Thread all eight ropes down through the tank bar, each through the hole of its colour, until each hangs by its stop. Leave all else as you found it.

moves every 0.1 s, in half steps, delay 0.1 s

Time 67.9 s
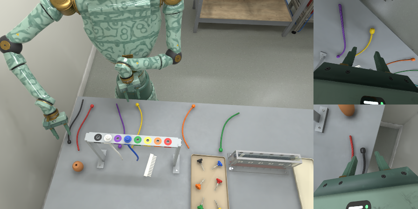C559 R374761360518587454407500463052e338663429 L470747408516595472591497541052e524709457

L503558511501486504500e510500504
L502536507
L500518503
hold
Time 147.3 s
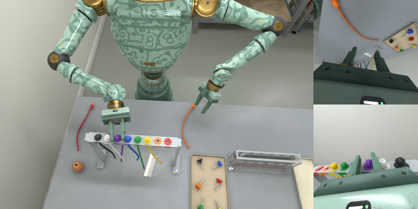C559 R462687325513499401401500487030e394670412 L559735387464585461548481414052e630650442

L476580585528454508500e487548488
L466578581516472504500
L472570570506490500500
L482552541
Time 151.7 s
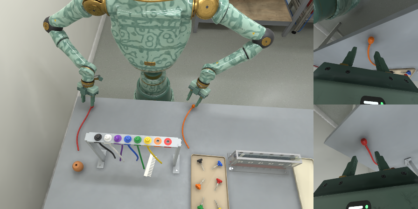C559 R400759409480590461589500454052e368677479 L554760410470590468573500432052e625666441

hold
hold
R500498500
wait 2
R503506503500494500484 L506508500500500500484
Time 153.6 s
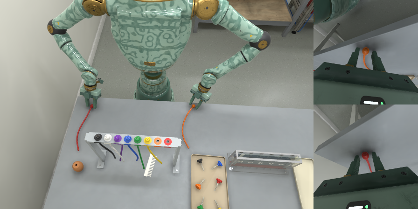C559 R401770411486590458595500468036e371681480 L557770410470590468574500433036e623670442

R500506500 L500506500
R500506500 L500508500
R500508500 L500506500
R500500500 L500500500
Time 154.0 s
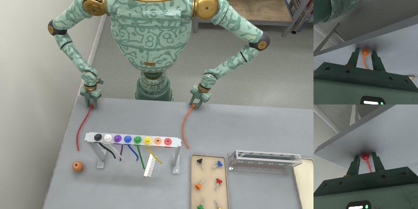C559 R401771411486590458595500468037e371682480 L557771409470590468574500433036e623671442

hold
hold
hold
hold
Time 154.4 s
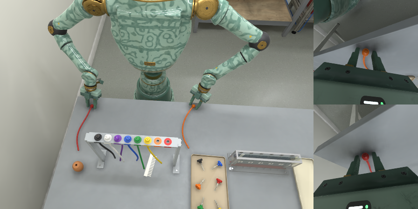C559 R401771411486590458595500468036e371682480 L557771409470590468574500433036e623671442

hold
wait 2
L501504501
L500508500
L499508501
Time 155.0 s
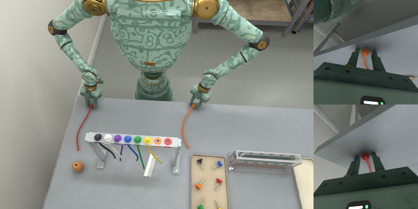C559 R401771411486590458595500468036e371682480 L558771410470590468574500433036e623671442

L500500500
hold
hold
hold
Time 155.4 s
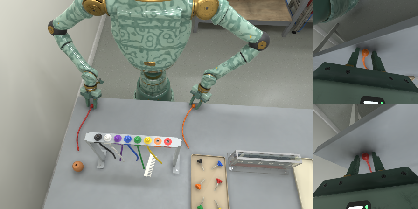C559 R401771411486590458595500468036e371682480 L558771409470590467574500433036e623671442

hold
hold
R500498503 L499500501
R501498504500500500464 L499500501500500500463
hold
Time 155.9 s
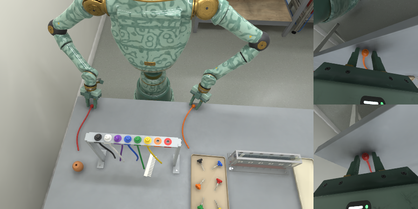C559 R401771411486590458595500468034e371682480 L558771409470590467574500433036e623671442

hold
hold
hold
hold
R501488501500498500500 L500492500500502500500
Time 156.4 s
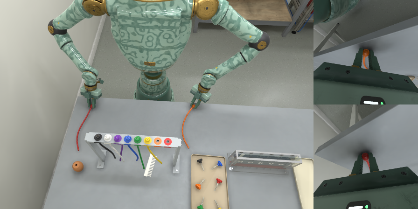C559 R401771411486590458595500468018e371682480 L558771410470590467574500433018e623671442

R501474501500494503500 L500482500499504499500
R500454500501488504500 L500464500497506497500
R500436497502482507500 L499448499496510496500
R501422490503466514500 L497434494493516493500
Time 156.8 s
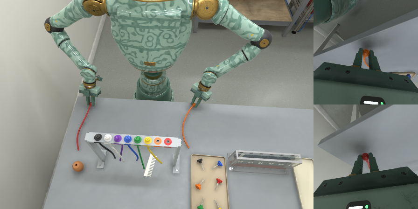C559 R402764411486590458597503474018e369678480 L557766410470590467571498430018e624668442

R504416479503452523500 L495424482490524490500
R501416453503442525500 L498424442486534486500
R494420431503436528500 L500428405481542482500
R491424420503434528500 L498430395481544479500
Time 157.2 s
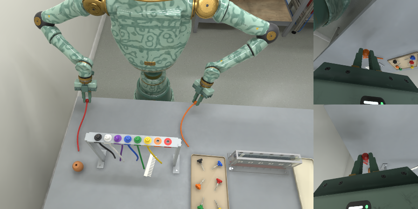C559 R402746404488589455598519511018e362667475 L557750401472589465554485417018e627659441

R494426422503436528500 L494430405481544479500
R497424431503436528500 L489430417481546479500
R502424438503434528500 L487430427478546479500
R505426443502436530500 L486430434478544479500
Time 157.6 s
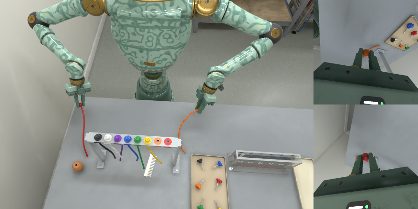C559 R401729388492588453575537555018e360661467 L556735381474589462520467408018e627654434

R508428449501436531500 L483430439481544479500
R515430453499436533500 L482432447483544478500e490480468
R525432454498436531500 L482432452481544476500e490478468
R530434457498436531500 L481434459481542476500
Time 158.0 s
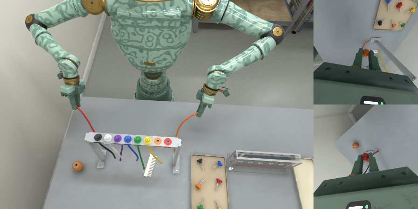C559 R404714377495587450530549582018e360659460 L552719369475587458483454413018e625651428

R535434461499438533500 L478438465483542478500
R536434465498438534500 L478438468484542476500
R539434468496438533500 L480438469483542475500
R541432472496438533500 L481438473483542475500
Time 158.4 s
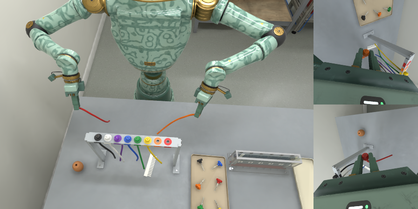C559 R411700369498585448477550583018e363661451 L548705361478586455448450430018e622647422

R542432477495438534500 L481436479483544475500
R543430481495440534500 L481436482484544473500
R544428484494440535500 L481434485484542473500
R541426487495440537500 L481432488484540473500
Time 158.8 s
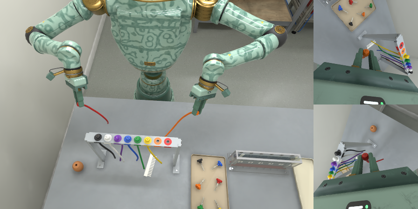C559 R421684364501583445431541560018e366660439 L544692356479585451420457458018e620642416

R542426491495440537500 L483430492485540472500
R542426496494440535500 L486430495485542472500
R542428502494442535500 L486428497485542472500
R538434501495446531500 L486428500485540472500
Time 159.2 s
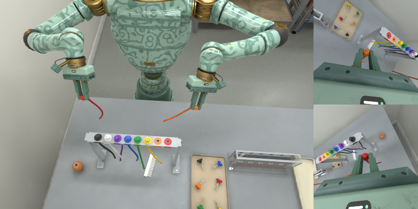C559 R430668362504582442404519520018e371655428 L540676354482583448404473490018e617636412

R531442497496454527500 L487430502487540473500
R520458491496468518500 L487436499488536475500e487464488
R513476490497480511500e515496481 L489444492488532478500e486468489
R506488494e507504490 L491460489493522485500
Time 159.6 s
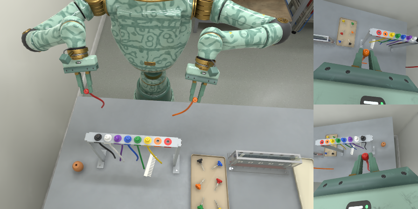C559 R436658361507581442401501490018e375648421 L537662354483582445402493520018e614629409

L494476489496514490500
R500498500500500500500 L497488492
hold
R500500503
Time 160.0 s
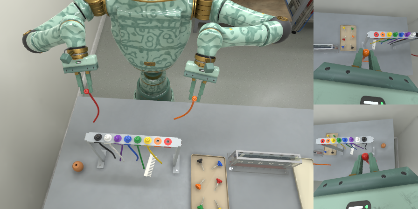C559 R436657361507581442401500487018e376649419 L536657352483581444404500529018e612626407

hold
hold
hold
hold
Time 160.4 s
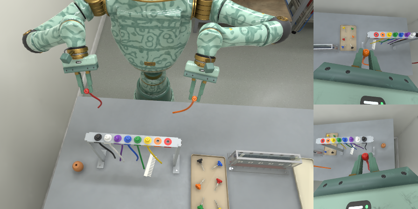C559 R436657361507581442401500487018e376649419 L536657352483581444404500529018e612626407

B499505500
B496514500
B492523500
B489531500
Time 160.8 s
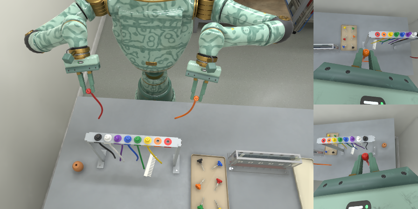C559 R439657361508581442401500487018e379649420 L539657353484581444404500528018e614626408

B488536500
B489536499
L500500500 B490532499
B492525500
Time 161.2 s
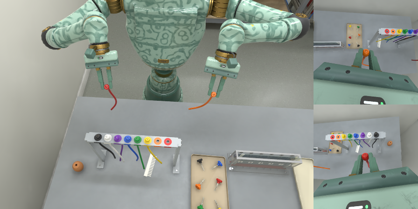C559 R456657366507581442401500487018e394649424 L556657357483581444404500529018e629626411

B495515500
hold
hold
hold
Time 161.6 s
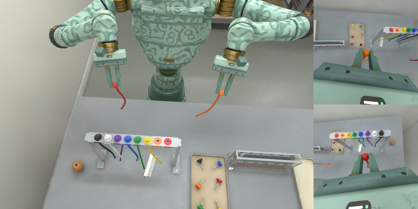C559 R461657367507581442401500488018e401649425 L561657358483581444404500529018e637626413

hold
hold
hold
hold
